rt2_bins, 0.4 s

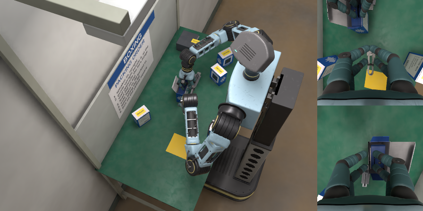R 382 -82 125, -4 22 -97, 99 13 -1, 10, tips 19 -14 131, 19 13 131, -19 13 131, -19 -14 130. L 322 43 167, 20 -35 -92, -98 -13 -17, 0, tips 19 5 131, 19 -8 131, -19 -13 131, -19 17 131. Base. Camera 11 802 1690, 26 -40 -88, -90 -42 -8

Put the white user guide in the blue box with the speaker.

0 128 128 142 128 128 128 223 128 128 128 128 128 128 128 127 128 128 128 128 128 128 128 128 128 128 255 128 128 128 128 128 128 128 128 128 128 128 128 128 128 128
